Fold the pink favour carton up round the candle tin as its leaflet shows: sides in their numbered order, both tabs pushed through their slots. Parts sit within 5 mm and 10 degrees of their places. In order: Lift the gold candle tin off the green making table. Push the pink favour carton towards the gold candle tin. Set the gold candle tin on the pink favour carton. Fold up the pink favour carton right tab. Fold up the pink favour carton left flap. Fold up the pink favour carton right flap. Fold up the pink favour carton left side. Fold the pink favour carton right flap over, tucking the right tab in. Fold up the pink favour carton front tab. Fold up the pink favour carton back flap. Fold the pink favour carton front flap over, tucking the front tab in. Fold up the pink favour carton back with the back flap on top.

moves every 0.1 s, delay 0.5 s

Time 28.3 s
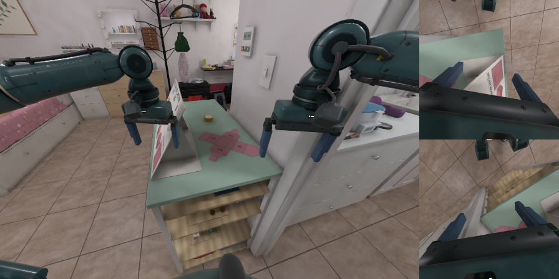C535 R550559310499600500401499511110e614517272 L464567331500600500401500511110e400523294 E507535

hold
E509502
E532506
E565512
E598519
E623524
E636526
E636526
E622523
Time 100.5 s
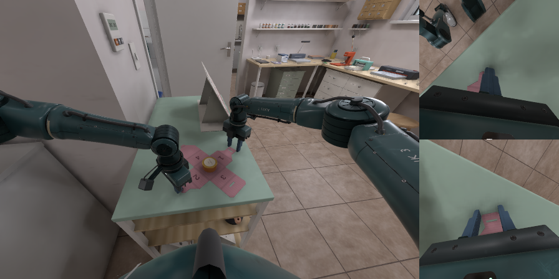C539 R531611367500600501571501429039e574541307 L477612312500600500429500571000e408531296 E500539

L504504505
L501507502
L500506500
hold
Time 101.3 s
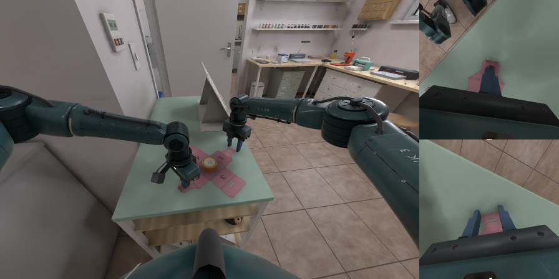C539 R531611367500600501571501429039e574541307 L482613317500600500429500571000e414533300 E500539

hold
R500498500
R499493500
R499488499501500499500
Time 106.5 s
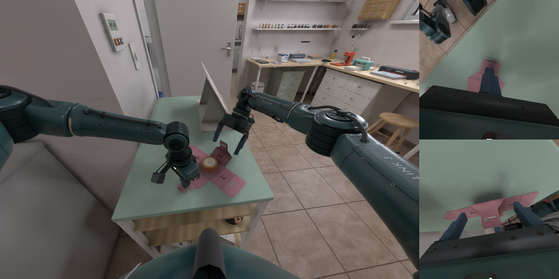C539 R519600354457580457571500430104e570548308 L482613317500600500429500571000e413533300 E500539

hold
hold
R500501501
hold
hold
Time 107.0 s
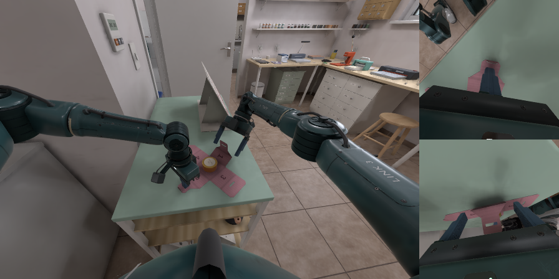C539 R520602355455576454571500430104e563552308 L482613317500600500429500571000e414533300 E500539

R498507499500498500500
R497513497500497500500
R496512496
R496507497
R498503498
hold
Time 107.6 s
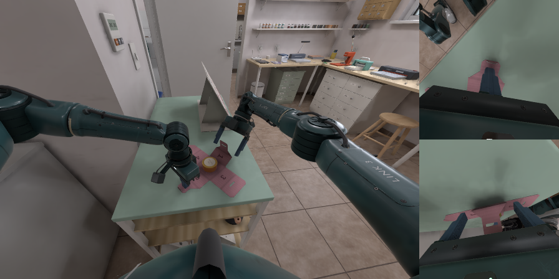C539 R520602355455577454571500430104e563552308 L482613317500600500429500571000e414533300 E500539

hold
R500500501500500500479
hold
hold
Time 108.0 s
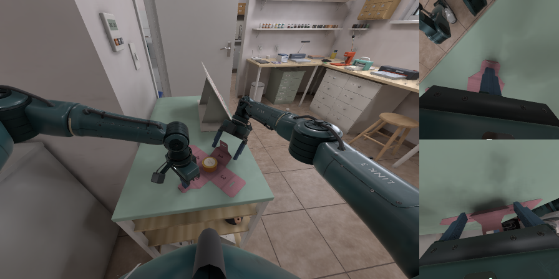C539 R518606353456577453573500432104e562554308 L482613317500600500429500571000e414533300 E500539

hold
hold
hold
R499500500500500500494
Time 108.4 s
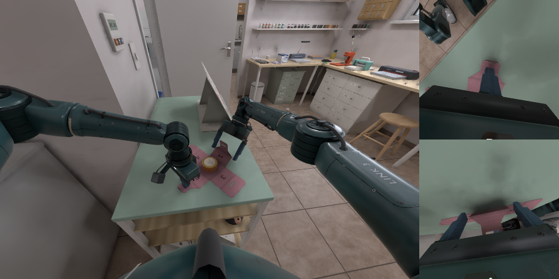C539 R518606353456577453573500431099e563554308 L482613317500600500429500571000e414533300 E500539

R498497498
R495494496
R493493494
R492494492
R492495492
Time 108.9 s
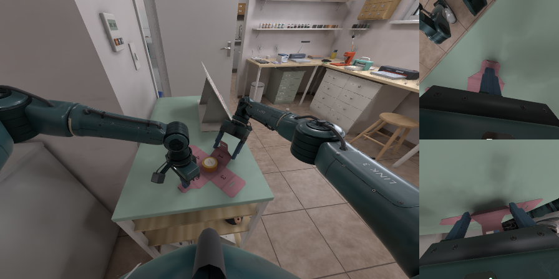C539 R518606353456577453573500431087e563554308 L482613317500600500429500571000e414533300 E500539

R491497491
R491499490
R491500490
R491502490
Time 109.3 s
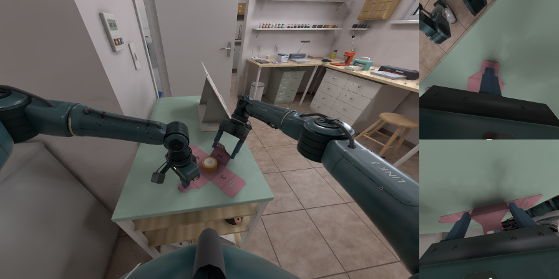C539 R516604352456577454572500431087e566553308 L482613317500600500429500571000e413533300 E500539

R492504491
hold
R498506497
hold
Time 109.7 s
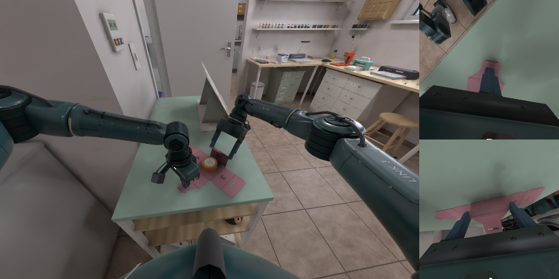C539 R514602349456577454572500430087e570551307 L482613317500600500429500571000e413533300 E500539

hold
L500499500
L500494500e501493499
L500492501
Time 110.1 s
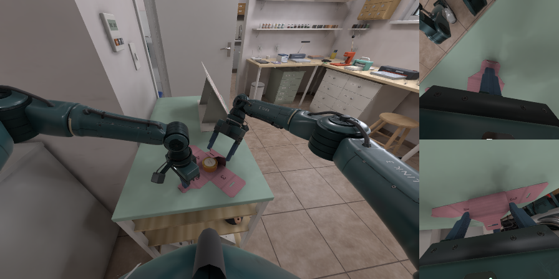C539 R511601347455577454572500430087e572551307 L482613317500600501429500571000e414533300 E500539

L500495500500500500540
L499499500500500500540
L499500501500500500540
L500500501500500500540
L500500500500500500538
hold
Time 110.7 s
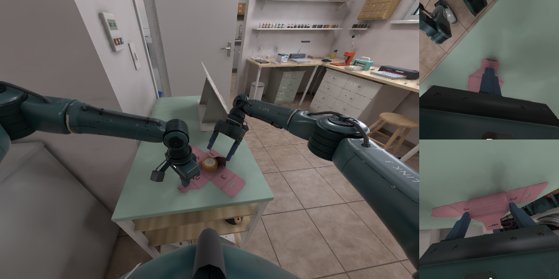C539 R511601346456577454572500431087e572551307 L482611317500600500429500571000e414531299 E500539

hold
hold
hold
hold
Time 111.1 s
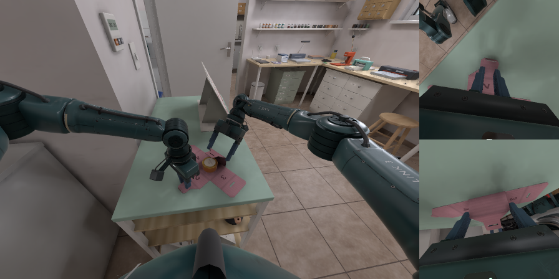C539 R511601346456577454573500431087e572551307 L482610317500600500429500571025e413530299 E500539

hold
L496502497499499500500
L492504492
L491505490500499500500
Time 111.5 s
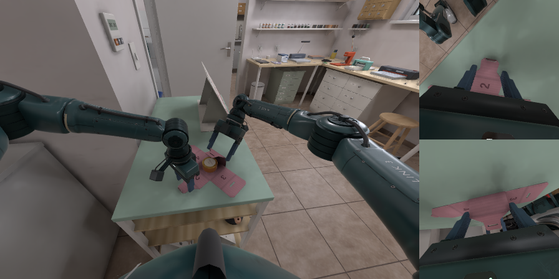C539 R511601346456577453573500431087e572551307 L482610317500600500430500571054e413530299 E500539

L492505491500498500500
L495506495
L498508499
hold
L500504500
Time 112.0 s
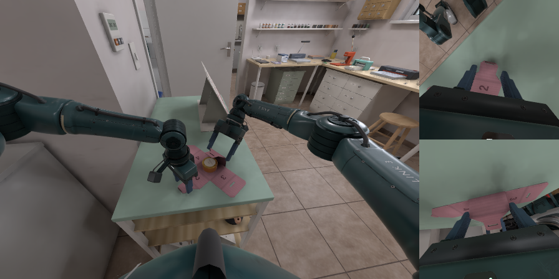C539 R511601346456577453573500431087e572551307 L480611315500600500429500570054e412531298 E500539

hold
hold
L499503500500500500500
L499503500500500500483
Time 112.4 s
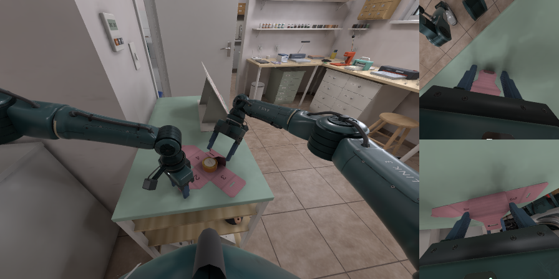C539 R511601346456577453573500431087e572551307 L478613313500600500428500569054e409532297 E500539

R500506499
hold
L499503500
L499503501500500500495
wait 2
L499498500
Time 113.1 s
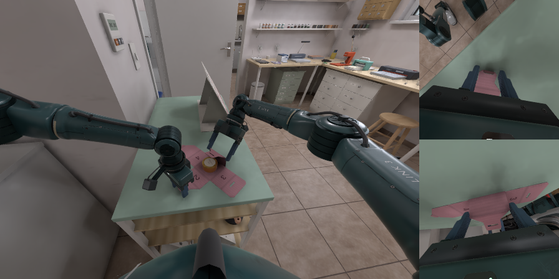C539 R511601346455576453572500431087e572551307 L478613313500600500428500569040e409532297 E500539

L500494500
L500491500499500502500
L501490501496500504500
L501492502492500507500
L501494502489500510500
L502495503488500512500
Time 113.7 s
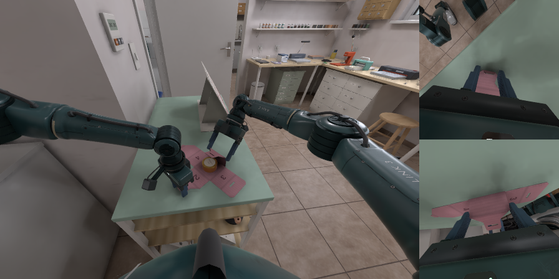C539 R511601346455576453572500431087e572551307 L478613312500600500428500569039e409532297 E500539

L502495503488500512500
L503494504489500511500
L504493505490500511500
L506492506491500509500e530499507
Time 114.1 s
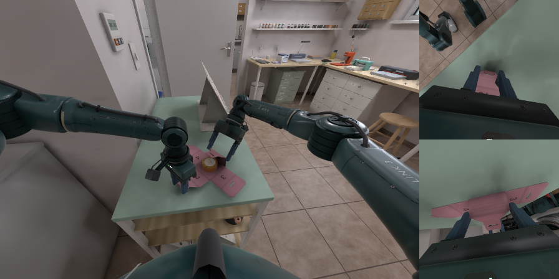C539 R511601346455576453573500431087e572551307 L478609313494600493428500569039e413530299 E500539

L507492507493501507500
L508491509
L509490510502500498500
L511488512506500494500
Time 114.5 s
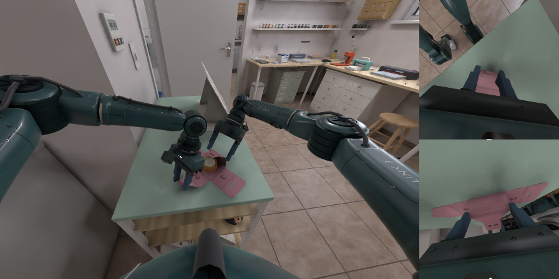C539 R511601346455576453572500431087e572551307 L479606313474592472428500569039e425530304 E500539

L512487513508500492500
L513487514509500492500
L514488515510500491500
L515490516510500490500
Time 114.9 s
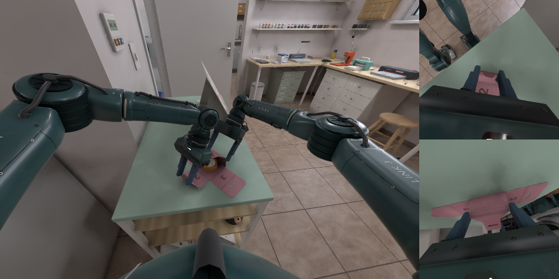C539 R511601346455576453573500431087e572551307 L481602316465587464428500569039e436530306 E500539

L515493517510500490500
L516497518510500491500
L517500518509500491500
L515504516509500491500
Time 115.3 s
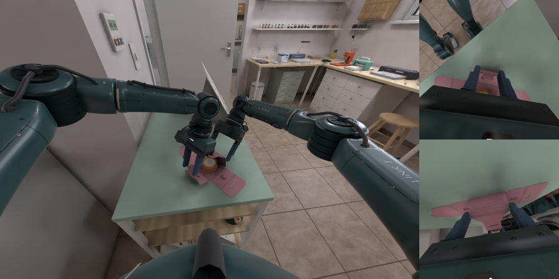C539 R511601346455576453573500431087e572551307 L487596322476594476428499569039e434527305 E500539

L512506513508500492500e496500499
L507504508505500495500
hold
L500501501
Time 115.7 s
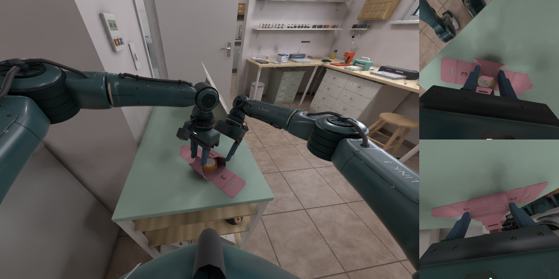C539 R511601346455576453573500431087e572551307 L494593329490599491428499569039e432525304 E500539

hold
hold
hold
L503504503
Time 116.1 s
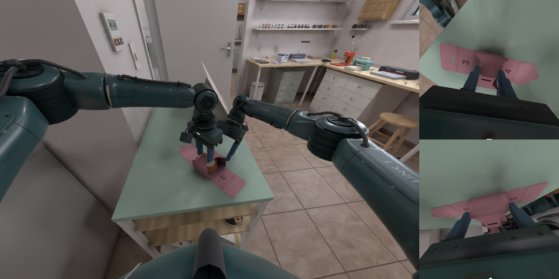C539 R511601346455576453573500431087e572551307 L499594334500600500428500569039e432525304 E500539

L506506506
L505507505
L502506502
L502505502
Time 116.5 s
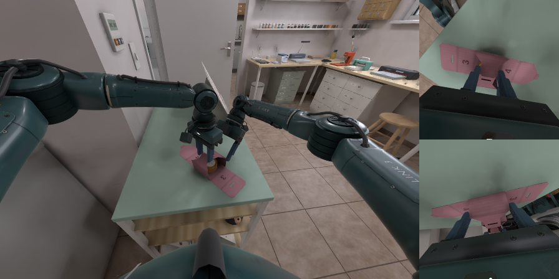C539 R511601346455576453573500431087e572551307 L499594334500600500428500569039e432525304 E500539

L502505502
L502505502
L502505502
L502504503
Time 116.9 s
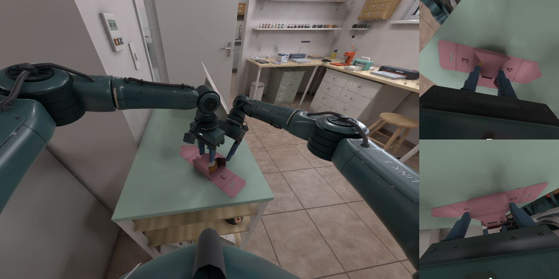C539 R511601346455576453573500431087e572551307 L500596335499600500428500569039e434527305 E500539

L503503503
L502503502
L501503501
L500503500
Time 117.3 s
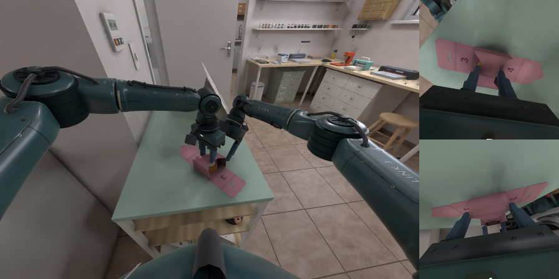C539 R511601346455576453573500431087e572551307 L501598336499600500428499569039e435528305 E500539

L499504499
L499504499
L500505500
L500505500
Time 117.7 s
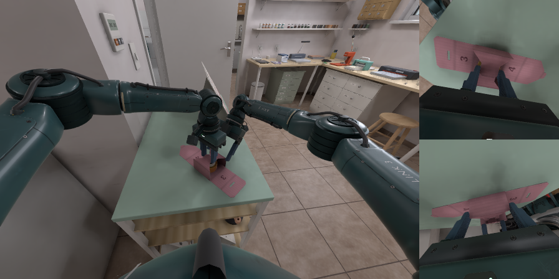C539 R511601346455576453573500431087e572551307 L502599337500600500428500569039e436529305 E500539

L500505500
hold
L501502501
L501501501
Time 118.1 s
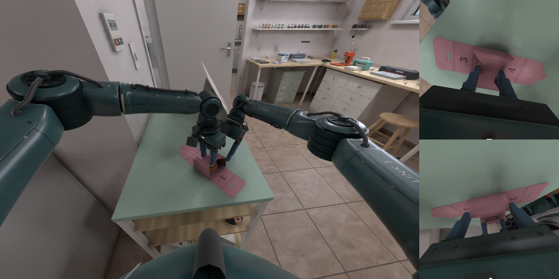C539 R511601346455576453573500431087e572551307 L502600337500600500428500569039e436529306 E500539

L500499500500500500512
L500499500
hold
hold
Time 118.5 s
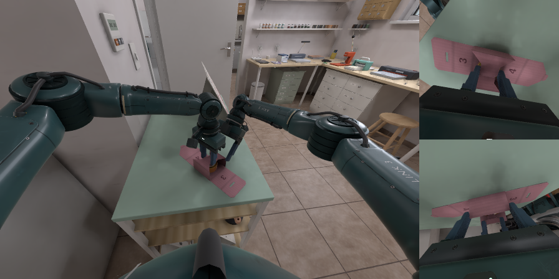C539 R511601346455576453573500431087e572551307 L502601337499600500428499569039e436530306 E500539

hold
hold
hold
hold
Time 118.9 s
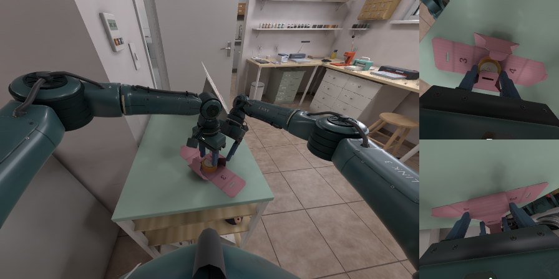C539 R511601346455576453573500431087e572551307 L502601337499600500428499569051e436530306 E500539

L492485493500500500513
L485472485
L482475482e478481491
L481487482498500501500
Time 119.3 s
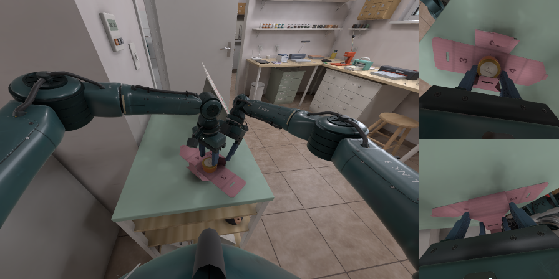C539 R511601346455576453573500431087e572551307 L502601337500600500428499569051e436530306 E500539

L479496480496500503500
L478502479494500505500
L484507485495500505500
L493509493497500503500
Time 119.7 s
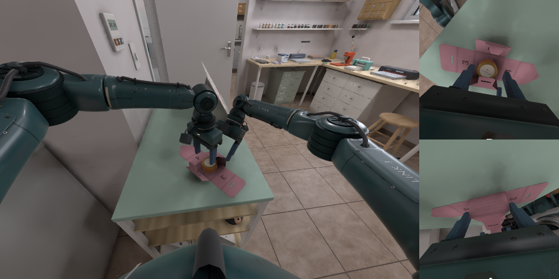C539 R511601346455576453573500431087e572551307 L498593332500600501428499569064e431526304 E500539

L498506498
hold
L500501500
L500501500500500500472
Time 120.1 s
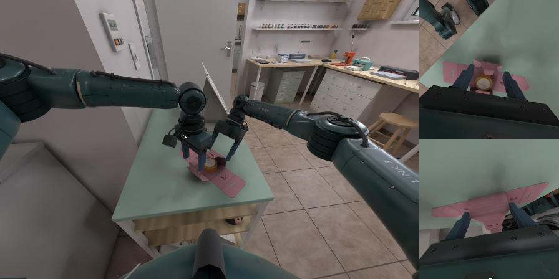C539 R511601346455576453573500431087e572551307 L489592324495600495428500569064e423523301 E500539

hold
hold
hold
hold
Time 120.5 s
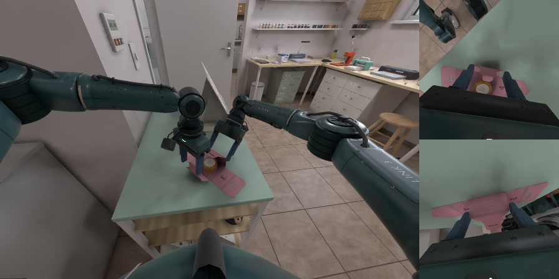C539 R511601346455576453573500431087e572551307 L488594322493600493428500569064e422523301 E500539

hold
hold
L500500501500500500496
hold
